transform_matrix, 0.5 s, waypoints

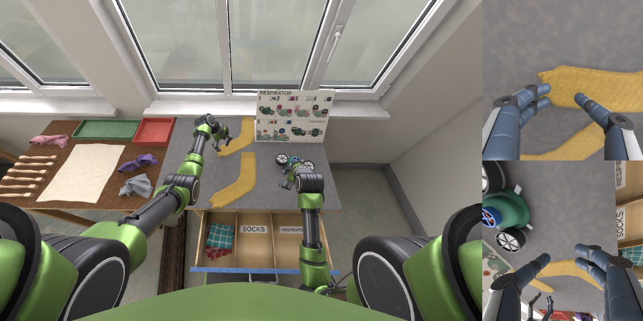R 465 -201 881, 24 20 -95, -94 29 -17, 36, tips 0 -27 145, 12 26 146, -12 26 146. L 709 107 807, 0 0 -100, 55 -84 0, 35, tips 0 27 145, 12 -26 146, -12 -26 146. Base. Head 0 57. Camera 103 0 1601, 54 0 -84, 0 -100 0
right matrix: -0.246 -0.940 0.237 0.465 -0.935 0.295 0.198 -0.201 -0.256 -0.172 -0.951 0.881; gripper: 0.036; thumb: 0.000 -0.027 0.145; index: 0.012 0.026 0.146; middle: -0.012 0.026 0.146
left matrix: 0.836 0.548 -0.003 0.709 0.548 -0.836 0.003 0.107 -0.001 -0.004 -1.000 0.807; gripper: 0.035; thumb: 0.000 0.027 0.145; index: 0.012 -0.026 0.146; middle: -0.012 -0.026 0.146
base: 0.000 0.000 0.000
head: 0.002 0.999

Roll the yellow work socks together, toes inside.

left matrix: 0.858 0.513 0.006 0.709 0.513 -0.858 -0.008 0.106 0.001 0.010 -1.000 0.778; gripper: 0.036
